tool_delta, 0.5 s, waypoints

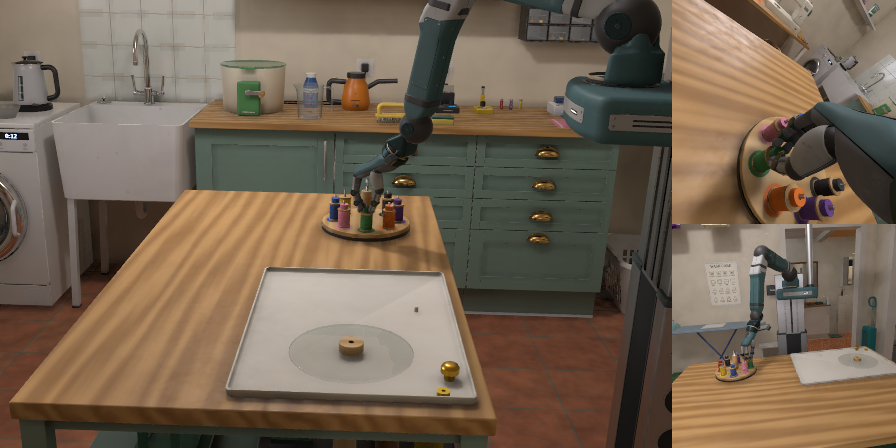R 86 526 1786, -1 100 0, -79 -1 62, 13, tips 16 34 124, 24 61 126, 6 63 125. Base. Camera 1469, 1 31 95, 100 -2 0

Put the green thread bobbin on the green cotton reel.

R500500502501500500510t500493500i500506500m500506500 B500500500
